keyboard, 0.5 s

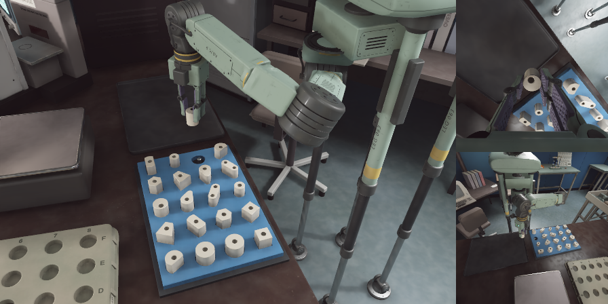R -96 558 846, -1 100 1, 90 1 -44, 30. Base. Camera 659, 0 64 77, 100 0 0

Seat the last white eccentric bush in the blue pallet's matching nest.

> d15 f8 s88 e1 x8
